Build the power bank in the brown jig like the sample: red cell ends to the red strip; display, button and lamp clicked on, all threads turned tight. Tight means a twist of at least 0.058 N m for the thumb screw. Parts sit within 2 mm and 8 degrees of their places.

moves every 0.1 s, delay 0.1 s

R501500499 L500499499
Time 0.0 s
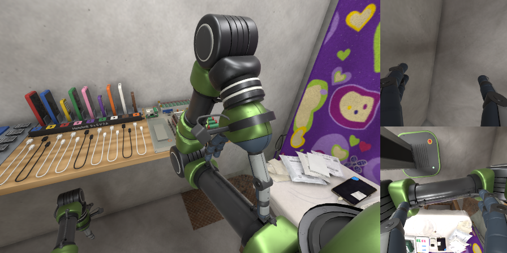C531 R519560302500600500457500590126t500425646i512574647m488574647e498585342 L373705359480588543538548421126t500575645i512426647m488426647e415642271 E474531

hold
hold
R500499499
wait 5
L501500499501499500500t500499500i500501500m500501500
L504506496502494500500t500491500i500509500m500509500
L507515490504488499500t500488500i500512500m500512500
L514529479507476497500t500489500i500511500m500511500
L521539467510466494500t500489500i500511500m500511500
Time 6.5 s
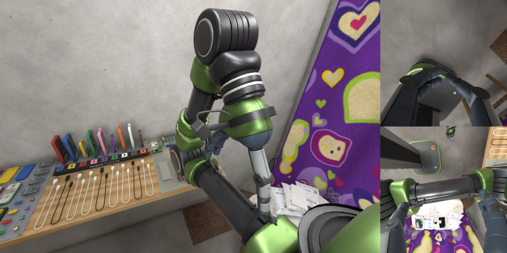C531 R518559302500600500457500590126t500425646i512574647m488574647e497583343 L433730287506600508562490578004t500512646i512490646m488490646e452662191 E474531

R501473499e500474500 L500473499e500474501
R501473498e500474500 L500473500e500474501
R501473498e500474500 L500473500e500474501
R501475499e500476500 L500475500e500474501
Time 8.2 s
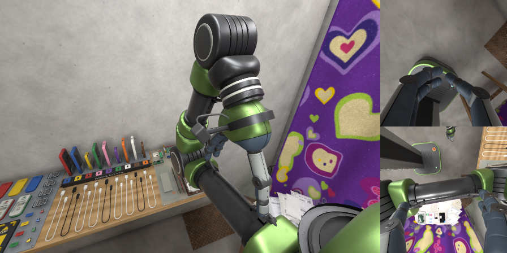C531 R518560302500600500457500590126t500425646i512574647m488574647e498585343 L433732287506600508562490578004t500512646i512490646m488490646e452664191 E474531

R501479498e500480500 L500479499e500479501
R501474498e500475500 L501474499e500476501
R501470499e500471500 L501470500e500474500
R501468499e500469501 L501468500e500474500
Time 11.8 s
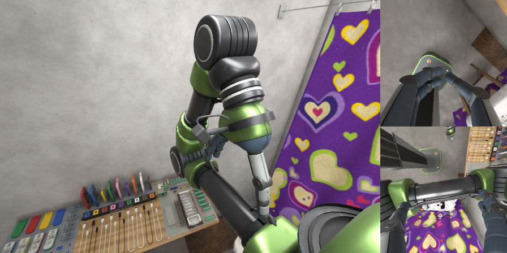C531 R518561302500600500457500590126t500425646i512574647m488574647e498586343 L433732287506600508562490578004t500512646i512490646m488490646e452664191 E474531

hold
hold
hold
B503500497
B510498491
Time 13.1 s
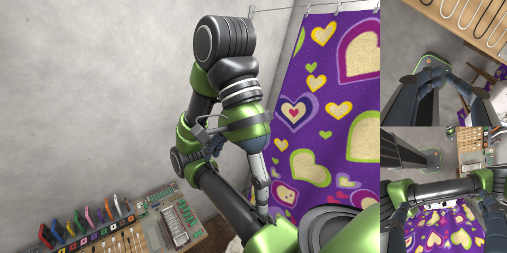C531 R518560303500600500457500590126t500425646i512574647m488574647e498586343 L433732288507600508562490578004t500512646i512490646m488490646e452664192 E474531

B556488445
L502499499 B556489445
B555489446
B552489449
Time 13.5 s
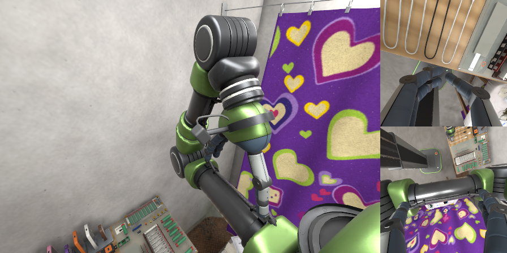C531 R519560302500600500457500590126t500425646i512574647m488574647e497586339 L433732287506600507562490578004t500512646i512490646m488490646e454663187 E474531

B548490453
B543492458
B537493463
B530494470
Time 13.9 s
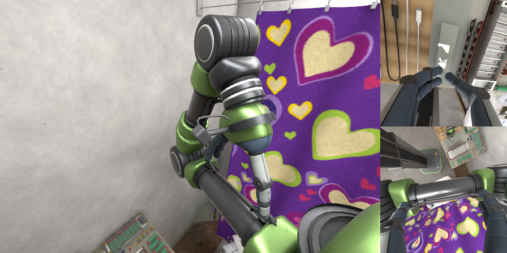C531 R519561301500600500457500590126t500425646i512574647m488574647e498585341 L433732286506600507562490578004t500512646i512490646m488490646e452663189 E474531

B523496477
B516497485
B507499493
hold
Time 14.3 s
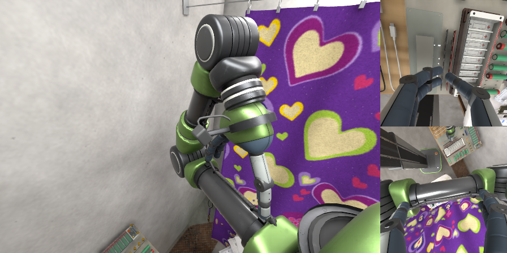C531 R519561301500600500457500590126t500425646i512574647m488574647e498585341 L433732286506600507562490578004t500512646i512490646m488490646e452663189 E474531

hold
hold
hold
hold
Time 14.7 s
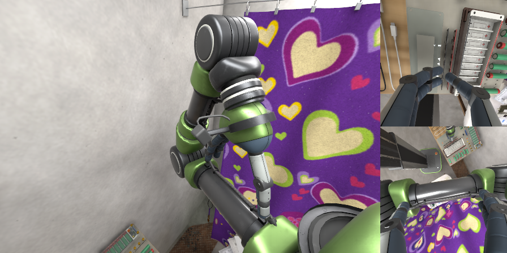C531 R518560302500600500457500590126t500425646i512574647m488574647e497586344 L433732288506599508562490578004t500512646i512490646m488490646e452664192 E474531

hold
hold
hold
hold
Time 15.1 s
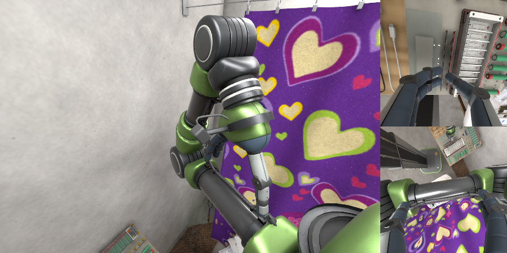C531 R518561302500600500457500590126t500425646i512574647m488574647e498586342 L433732287506600507562490578004t500512646i512490646m488490646e452663190 E474531

hold
hold
hold
E505505
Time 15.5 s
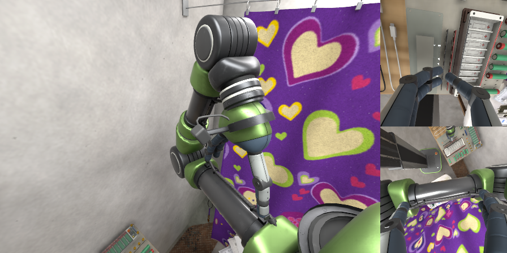C531 R518560302500600500457500590126t500425646i512574647m488574647e498586343 L433732287506600508562490578004t500512646i512490646m488490646e452664191 E474531

E527526
E559558
E590590
E609609
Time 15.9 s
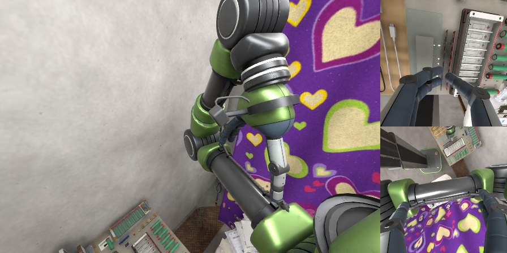C542 R532556298500600500475500597126t500425646i512574647m488574647e519581342 L445728300508600506576490565004t500512646i512490646m488490646e446659201 E485542

E608608
E587586
E553552
hold
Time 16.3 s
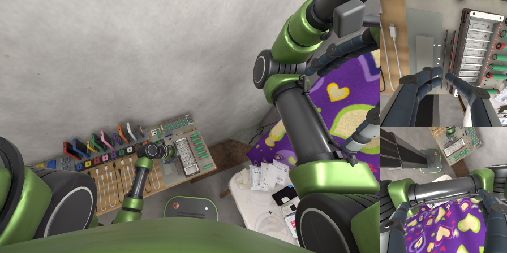C565 R557548285500600500514500599126t500425646i512574647m488574647e561574330 L477720320509600503595490531004t500512646i512490646m488490646e440651229 E508564

hold
hold
hold
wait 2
L500506499
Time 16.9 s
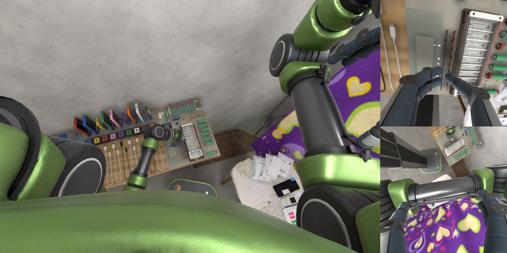C566 R558548284500600500517500599126t500425646i512574647m488574647e564573329 L479720321510600503595490528004t500512646i512490646m488490646e440651231 E510566

L501513499
L502523500
L502529500501501499500
L502529500
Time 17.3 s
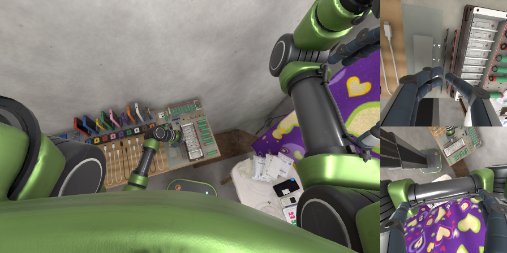C566 R558548284500600500517500599126t500425646i512574647m488574647e564573329 L480726321510599502596490528004t500512646i512490646m488490646e440651233 E510566

L501525499
L501518499
L500511499
L500505499
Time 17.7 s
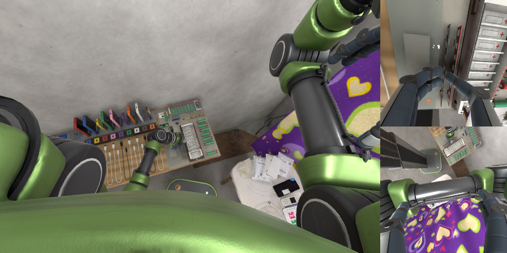C566 R558548284500600500517500599126t500425646i512574647m488574647e564573329 L480733321510599503596489527004t500512646i512490646m488490646e441652234 E510566

hold
hold
hold
Lm500499501
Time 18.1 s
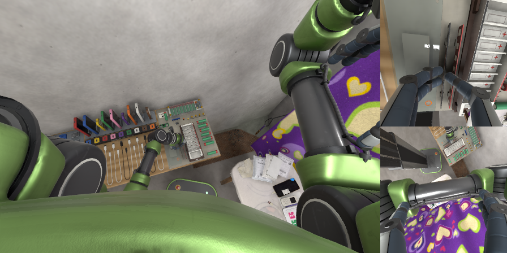C566 R558548284500600500517500599126t500425646i512574647m488574647e564573329 L480734321510599503596489527004t500512646i512490646m488490646e441652234 E510566

hold
hold
hold
Lt500495500i500504500m500505500
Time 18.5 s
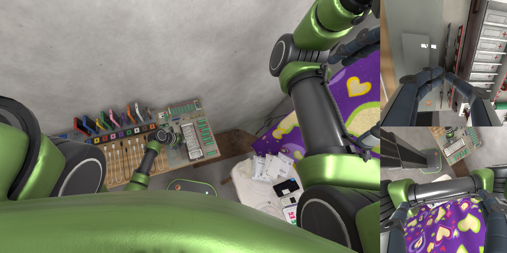C566 R558548284500600500517500599126t500425646i512574647m488574647e564573329 L480734321510599503596489527004t500512646i512490646m488490647e441652234 E510566

hold
L499496499500500501500t500495500i500504500m500505500
L501490500t500498499i500501500m500502499
L507483506499500504500t500495497i500503498m500504498
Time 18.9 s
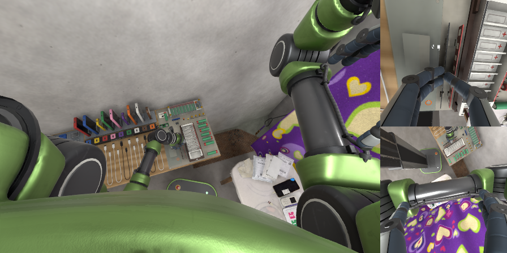C566 R558548284500600500517500599126t500425646i512574647m488574647e564573329 L480732321509600503596490527000t500509646i512492647m488493647e440652234 E510566

L515478513498500507500t500492495i500505497m500506496
L525477523496500513500t500493496m500506497
L532481528495500516500t500493497i500506498
L529487526496500515500
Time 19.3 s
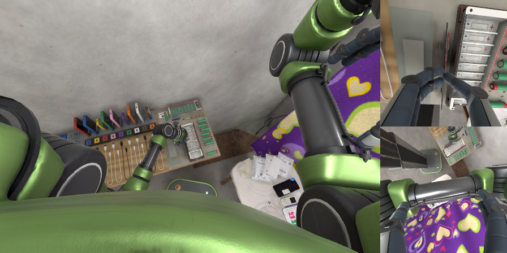C566 R558548284500600500517500599126t500425646i512574647m488574647e564573329 L488725329495600498596505527000t500508645i512493646m488494646e441653244 E510566

L521494517497500510500
L511498508
hold
hold
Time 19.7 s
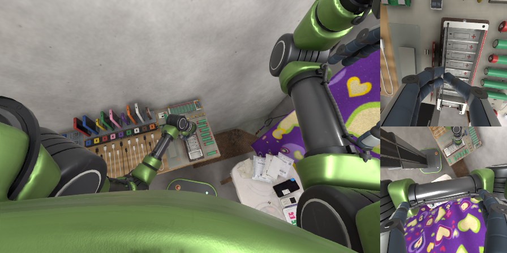C566 R558548283500600500517500599126t500425646i512574647m488574647e564573328 L492724332488599496595512527000t500508645i512493646m488494646e443654252 E510566

hold
hold
hold
L502504500499500514500
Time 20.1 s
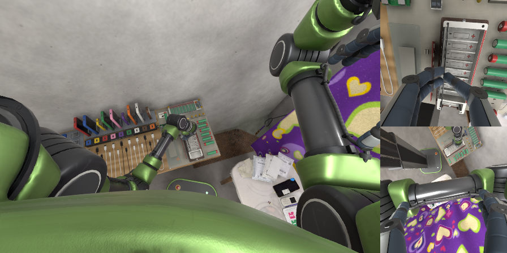C566 R558548284500600500517500599126t500425646i512574647m488574647e564573329 L492725332488599496595512527000t500508645i512493646m488494646e444654252 E510566

L503507500498500525500
L504507500498500524500
L503505500
L501503498
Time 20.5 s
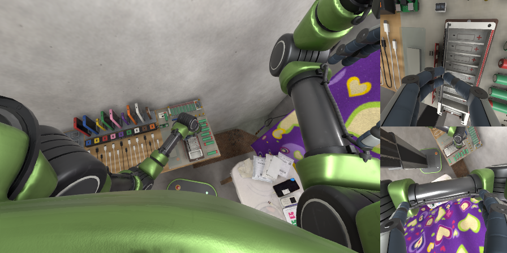C566 R558548284500600500517500599126t500425646i512574647m488574647e564573328 L492727332466594494590535526000t500508645i512493646m488494646e448654259 E510566

L500502497
L499501496
L499501497499500499500
L498502499497500499500
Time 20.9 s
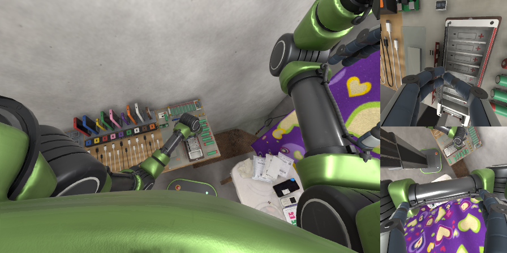C566 R558548284500600500517500599126t500425646i512574647m488574647e564573329 L492728331465594494590535526000t500508645i512493646m488494646e448654259 E510566

L497503500496500499500
L496503500
L495502499
L496502499
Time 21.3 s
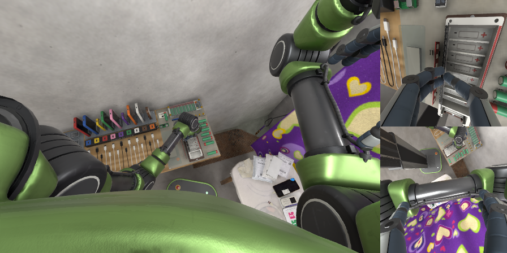C566 R558548284500600500517500599126t500425646i512574647m488574647e564573328 L491729331466594491590535525000t500508645i512493646m488493646e448654260 E510566

L497502499
L498503499
L499504499
L500504500
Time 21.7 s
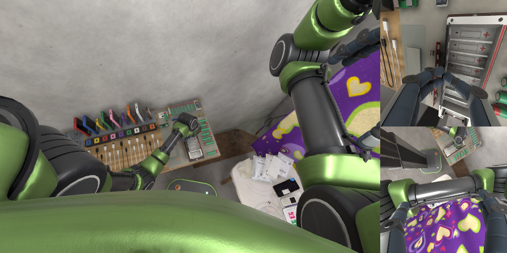C566 R558548284500600500517500599126t500425646i512574647m488574647e564573329 L491730331466594491590535525000t500508645i512493646m488493646e448654260 E510566

L500504500
hold
hold
hold
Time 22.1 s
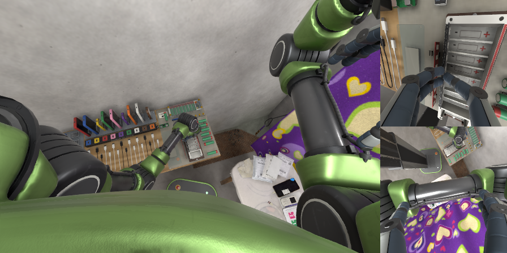C566 R558548284500600500517500599126t500425646i512574647m488574647e564573329 L491730332466594491590535525000t500508645i512493646m488493646e449654261 E510566

hold
L500500500
hold
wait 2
L500499499
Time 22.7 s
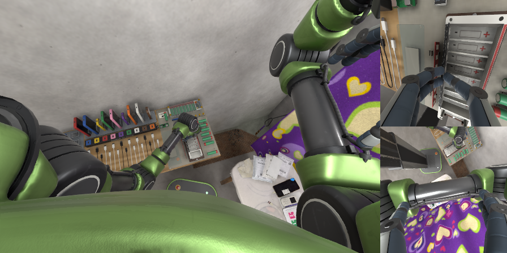C566 R558548284500600500517500599126t500425646i512574647m488574647e564573329 L491730332466594491590535525000t500508645i512493646m488493646e449654261 E510566

hold
hold
hold
L499500499t500494498i500506497
Lt500497499i500503499m500503499
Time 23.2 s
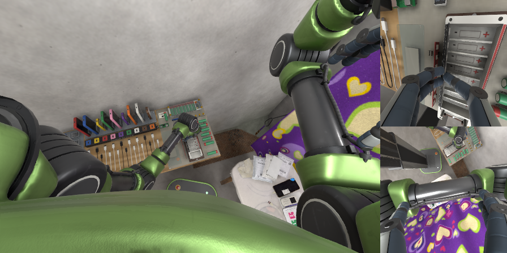C566 R558548284500600500517500599126t500425646i512574647m488574647e564573329 L491730331466594491590535525000t500508645i512493646m488493646e449654260 E510566

Lt500500499i500499500m500499500
Lt500501500i500498500m500498500
Lt500503500i500497500m500497500
hold
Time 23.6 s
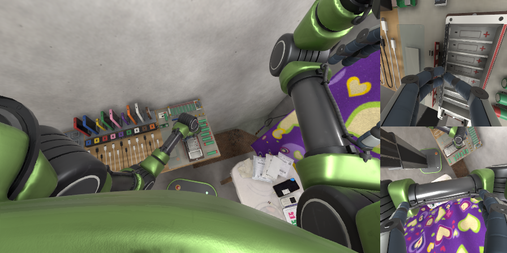C566 R558548284500600500517500599126t500425646i512574647m488574647e564573329 L491730331466594491590535525001t500509645i512491646m488491647e449654261 E510566

Li500498500m500498500
hold
L500499499t500501500m500499500
L500496499
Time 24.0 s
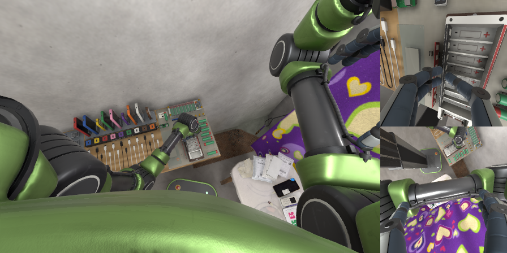C566 R558548284500600500517500599126t500425646i512574647m488574647e564573329 L491730331466594491590535525005t500511645i512489646m488489647e449654260 E510566

L500492499
L498488497501500495500
L496485494503500489500
L492488490505500482500
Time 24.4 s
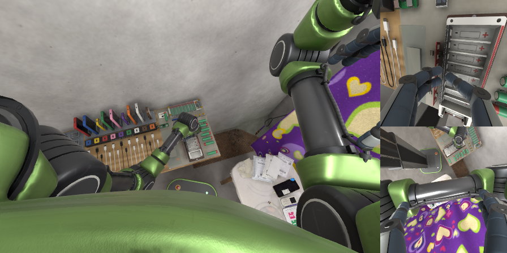C566 R558548284500600500517500599126t500425646i512574647m488574647e564573328 L491727331471595492592531526006t500512645i512489646m488489647e447654257 E510566

L489492488506500477500
L487496486507500473500
L486498485508499471500
L486500485509499471500
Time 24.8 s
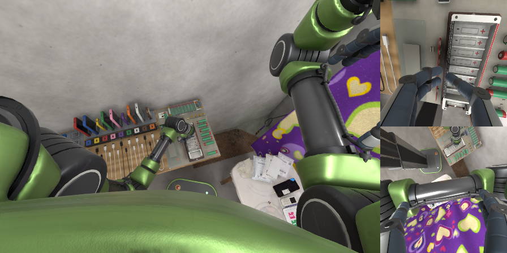C566 R558548284500600500517500599126t500425646i512574647m488574647e564573329 L488725327495600498596505527006t500512645i512489646m488489647e441653243 E510566

L487501485509499472500
L490502488507499476500
L493504491505499482500
L496504495503500489500
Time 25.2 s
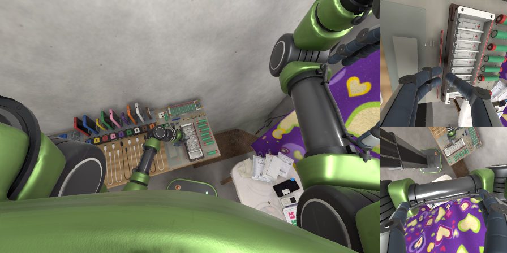C566 R558548284500600500517500599126t500425646i512574647m488574647e564573329 L485726323526596507592473527006t500512645i512489646m488489647e442651232 E510566

L498503497502500495500
hold
hold
hold
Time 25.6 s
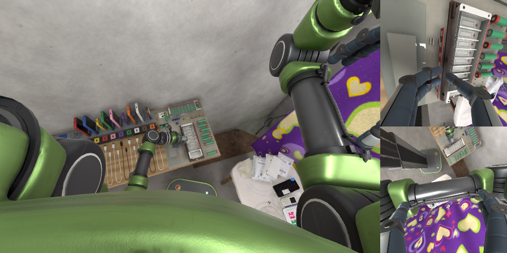C566 R558548284500600500517500599126t500425646i512574647m488574647e564573329 L484727323533594509590466526006t500512645i512489646m488489647e443651231 E510566

L500505499
L501511498
L501516498
L501518498
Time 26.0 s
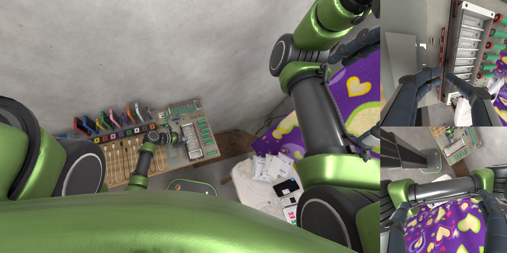C566 R558548284500600500517500599126t500425646i512574647m488574647e564573329 L484730322533594509590466526006t500512645i512489646m488489647e443651232 E510566

L500515499
L500511499
hold
hold
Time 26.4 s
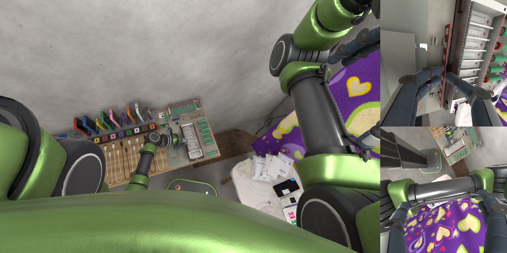C566 R558548284500600500517500599126t500425646i512574647m488574647e564573329 L484734322533594509590466526006t500512645i512489646m488489647e443652234 E510566

hold
hold
Lt500496500i500505500m500505500
L500499499501501500500
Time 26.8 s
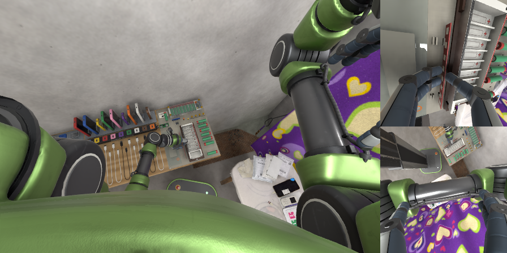C566 R558548284500600500517500599126t500425646i512574647m488574647e564573329 L485734322533594509590466526002t500510645i512491647m488491647e443652234 E510566

L500494499t500496500i500505500m500505500
L500489499t500499500i500501500m500501500
L501480501500500500500t500497498i500503498m500503498
L505475503499500501500t500493496i500505497m500505497
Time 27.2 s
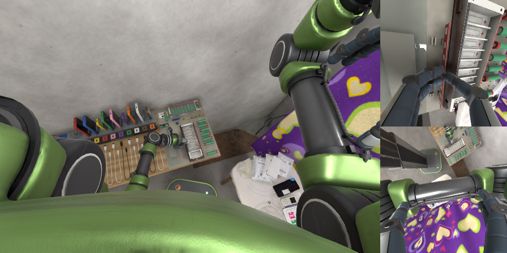C566 R558548284500600500517500599126t500425646i512574647m488574647e564573329 L485730323533594510591466525000t500509645i512493646m488493647e443652233 E510566

L518475511498500505500m500505497
L531481520497500508500i500505498m500505498
L544488529497500511500t500495498
L548493532497500512500
